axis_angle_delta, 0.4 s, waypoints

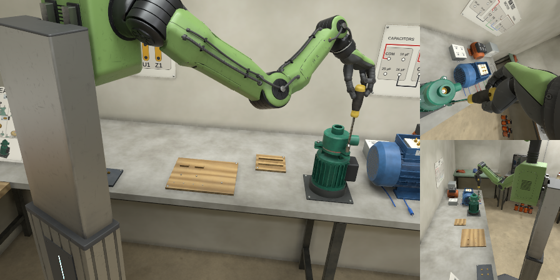R 609 -495 384, -16 -30 -94, 89 -46 0, 29, tips 15 23 124, 24 68 125, 6 67 125, -10 40 66. Base. Camera -530 -760 767, 72 52 -46, 60 -80 2

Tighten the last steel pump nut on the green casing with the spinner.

position: 0.0 0.0 -0.1; rotation: -0.48 0.55 -0.68 0.1; gripper: 1.1; thumb: 0.3 3.1 -1.1; index: -0.2 -1.2 -0.4; middle: 0.0 -1.4 -0.6; ring: 0.0 0.0 -0.3
base: 0.0 0.0 0.0
